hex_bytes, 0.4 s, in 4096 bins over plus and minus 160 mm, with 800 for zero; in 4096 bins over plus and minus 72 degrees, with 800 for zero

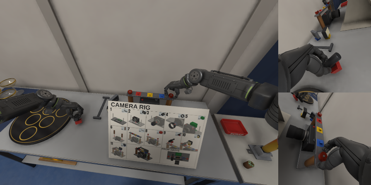R 191 481 470, 0 100 -1, -78 1 62, 40, tips 13 13 105, 20 66 105, 5 66 106, -8 34 56, -18 33 50. L -372 577 388, 14 96 -22, -80 -2 -60, 19, tips 13 -20 104, 20 -47 105, 5 -56 105, -8 -34 49, -18 -33 44. Base. Camera 1429, 0 70 72, 100 0 0

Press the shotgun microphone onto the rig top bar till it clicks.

8008008008008008007FC8008008008008008008008008008008008008008008008887FC74D8127616B2F4E80D7C47E17F981B7F07FC8257EA7F47F17F37FC7F47F4800800800
